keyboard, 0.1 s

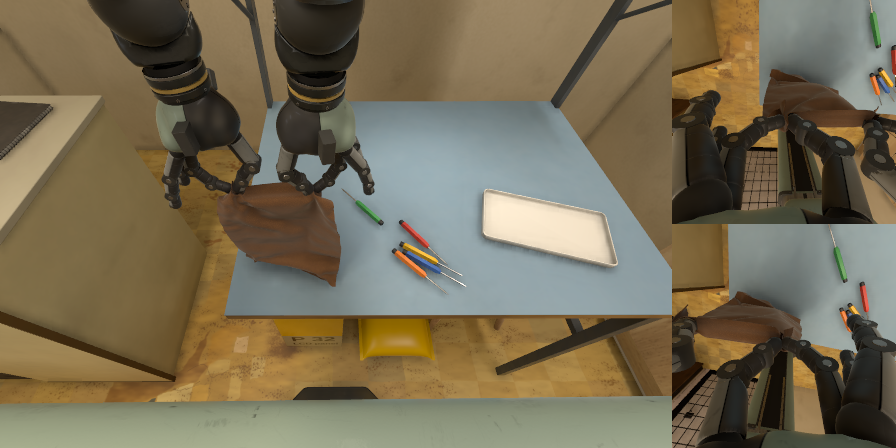R -30 332 303, -7 100 4, 96 5 28, 0, tips 0 -11 145, 23 76 145, 0 4 147, -23 77 146. L -155 333 302, 6 100 -4, 100 -6 3, 0, tips 0 11 143, 23 -77 145, 0 -6 143, -23 -78 145. Base. Camera 577, 0 82 57, 100 0 0

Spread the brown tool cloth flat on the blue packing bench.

R> d1 r9 s8 thumb 0 -1 0 L> r9 s9
